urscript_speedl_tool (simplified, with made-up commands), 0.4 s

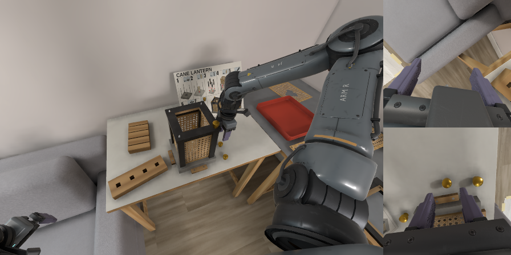R 154 581 470, 0 100 0, 32 -1 -95, 46. L -469 555 55, -19 96 18, 45 -7 89, 94. Base. Head -63 48. Camera 682, 0 75 66, 100 0 0

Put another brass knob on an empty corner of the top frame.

right: speedl(in_tool([0.000, 0.000, 0.083, 0.00, 0.00, -0.02]), a=5)
right: rq_move(129)
left: speedl(in_tool([0.000, 0.000, 0.000, 0.00, 0.00, 0.00]), a=5)
left: rq_move(0)
set_base([0.000, 0.000, 0.000])
set_head([0.00, 0.00])
